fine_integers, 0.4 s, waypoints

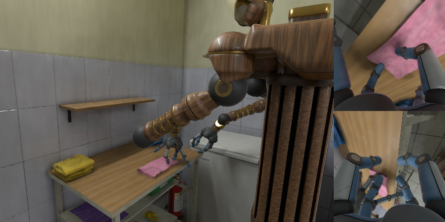R 455 -353 87, 57 14 -81, -63 70 -32, 60, tips 0 -40 179, 39 0 179, 0 40 179, -39 0 179. L 570 -171 23, 10 0 -99, 0 100 0, 46, tips 0 33 179, 145 0 158, 0 -33 178, -144 0 159. Base. Camera -132 897 592, 56 -81 -17, -82 -58 3
45496,-35321,8734,-10136,23067,-1402,6041,0,-3989,17906,3935,21,17864,20,4012,17874,-3940,42,17862,57009,-17107,2277,-7,30367,-70,4648,0,3324,17852,14518,-12,15839,19,-3285,17849,-14407,18,15937,0,0,0

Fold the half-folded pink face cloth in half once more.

45535,-35315,8711,-10096,23142,-1316,6010,0,-3998,17906,3868,22,17865,19,4022,17869,-3905,42,17896,56894,-16943,2077,1,30367,-66,3810,0,2692,17915,14561,-13,15806,16,-2798,17879,-14607,18,15737,-1,-5,-6
